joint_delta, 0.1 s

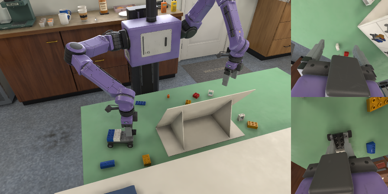R joints 108 55 55 95 -57 -83 -10, 525 -313 73, -1 0 -100, 93 -36 0, 31. L joints 158 14 -5 115 -4 -49 39, 450 319 161, 0 0 -100, 39 -92 0, 94. Torso joints 654. Base. Camera 1169 -444 787, -75 26 -62, 35 94 -3

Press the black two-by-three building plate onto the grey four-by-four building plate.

R495499498499493509498489 B500500500
